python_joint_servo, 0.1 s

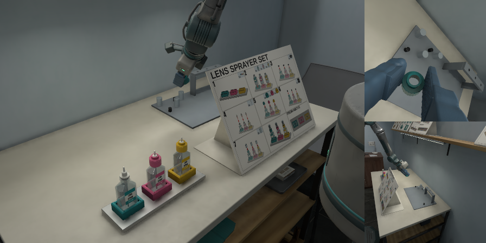R joints -12 46 112 -115 30 -79, 672 21 188, 60 -33 -72, 16 -84 52, 27. Torso joints 321. Base. Camera 3 714 532, 61 -63 -48, -72 -70 -1
arm.servo_j([-0.208, 0.803, 1.948, -2.009, 0.519, -1.370])
arm.gripper.move(0.027)
torso.move(0.321)
base.move(0.000, 0.000, 0.000)

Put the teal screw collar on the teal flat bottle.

arm.servo_j([-0.332, 0.740, 2.016, -1.923, 0.572, -1.214])
arm.gripper.move(0.019)
